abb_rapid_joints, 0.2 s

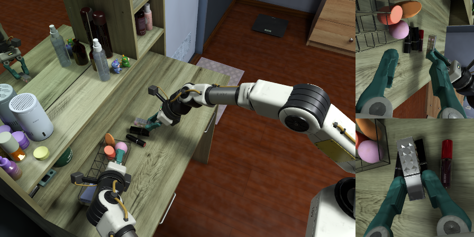R joints 1 52 -10 70 -121 -31 -61, 697 -190 69, 62 27 -73, 25 -96 -14, 18. L joints 24 88 86 51 142 -43 5, 701 3 120, 43 -77 -48, -20 -59 78, 40. Torso joints 511. Camera 389 295 815, 25 -57 -78, -91 -42 1
T_ROB_R: MoveAbsJ [1.1,52.3,-9.8,70.1,-121.0,-30.9,-61.5], vmax, fine, tool0;
T_ROB_R: g_MoveTo 18.1;
T_ROB_L: MoveAbsJ [24.4,87.6,86.2,50.7,141.8,-42.8,5.4], vmax, fine, tool0;
T_ROB_L: g_MoveTo 40.0;
Set_torso [510.6];

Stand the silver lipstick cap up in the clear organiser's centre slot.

T_ROB_R: MoveAbsJ [7.9,51.7,1.4,73.4,-114.1,-31.9,-78.3], vmax, fine, tool0;
T_ROB_R: g_MoveTo 14.8;
